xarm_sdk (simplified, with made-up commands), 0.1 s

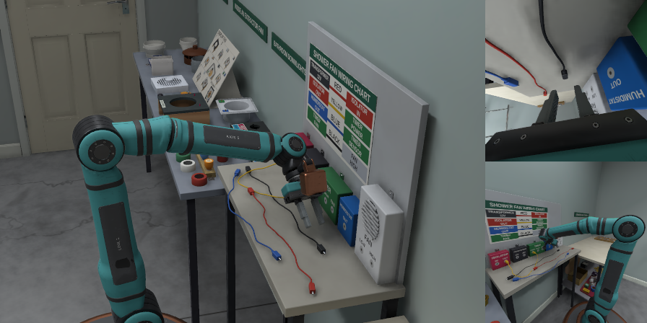R 575 -68 70, 19 -72 -67, 97 26 0, 32. Camera 137 -1502 1019, 14 88 -46, 99 -16 0
arm.set_servo_cartesian([575.0, -68.2, 69.9, -179.7, 48.1, 105.1])
arm.set_gripper_position(244)

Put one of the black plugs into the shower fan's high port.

arm.set_servo_cartesian([579.9, -85.7, 55.9, -179.6, 48.1, 102.2])
